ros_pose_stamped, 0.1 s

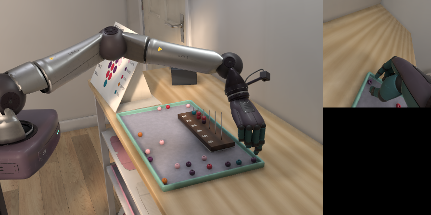R 704 73 51, 0 0 -100, 36 -93 0, 12, tips 15 28 125, 15 66 126, 6 43 74, -10 40 66, -21 39 60. Camera 521 -921 598, -6 92 -39, 100 4 -5
pose: {position: {x: 0.7043, y: 0.0731, z: 0.0511}, orientation: {x: -0.983, y: -0.185, z: -0.001, w: 0.001}}
gripper: {position: 0.0121}
thumb: {thumb_x: 0.0150, thumb_y: 0.0276, thumb_z: 0.1246}
index: {index_x: 0.0148, index_y: 0.0661, index_z: 0.1255}
middle: {middle_x: 0.0065, middle_y: 0.0434, middle_z: 0.0741}
ring: {ring_x: -0.0097, ring_y: 0.0402, ring_z: 0.0662}
little: {little_x: -0.0212, little_y: 0.0392, little_z: 0.0595}

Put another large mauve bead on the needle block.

pose: {position: {x: 0.7044, y: 0.0730, z: 0.0472}, orientation: {x: -0.983, y: -0.185, z: -0.001, w: 0.001}}
gripper: {position: 0.0119}
thumb: {thumb_x: 0.0152, thumb_y: 0.0278, thumb_z: 0.1247}
index: {index_x: 0.0155, index_y: 0.0663, index_z: 0.1256}
middle: {middle_x: 0.0064, middle_y: 0.0435, middle_z: 0.0744}
ring: {ring_x: -0.0097, ring_y: 0.0404, ring_z: 0.0663}
little: {little_x: -0.0210, little_y: 0.0391, little_z: 0.0593}
